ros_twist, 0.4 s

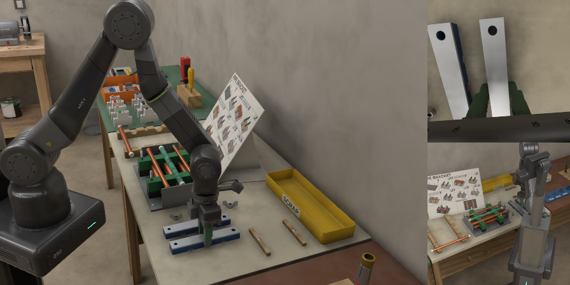R 488 146 24, 0 0 -100, 72 -69 0, 30. Base. Camera 851 -603 724, -37 81 -45, 91 42 2

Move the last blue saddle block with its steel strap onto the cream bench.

twist: {linear: {x: 0.000, y: 0.000, z: 0.000}, angular: {x: 0.00, y: 0.00, z: 0.00}}
gripper: {position: 0.046}
cmd_vel: {linear: {x: 0.000, y: 0.000}, angular: {z: 0.000}}
